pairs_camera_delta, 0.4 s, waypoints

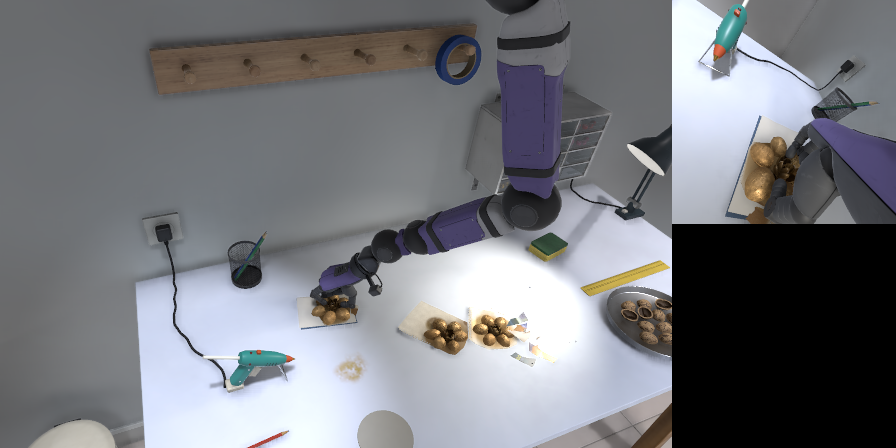R -6 206 1168, -4 78 63, -99 -11 7, 13, tips 16 24 104, 17 71 105, 7 32 70, -8 28 64, -17 31 57. Base. Camera 904, 4 -78 -63

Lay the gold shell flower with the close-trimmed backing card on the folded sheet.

position x=+0 y=-5 z=-4 grip=+7 thumb thumb_x=-1 thumb_y=-3 thumb_z=+1 index index_x=-1 index_y=+5 index_z=+0 middle middle_x=+0 middle_y=+3 middle_z=+12 ring ring_x=-1 ring_y=+1 ring_z=+9 little little_x=+0 little_y=+1 little_z=+9 | base forward=+0 left=+0 turn_left=+0.0
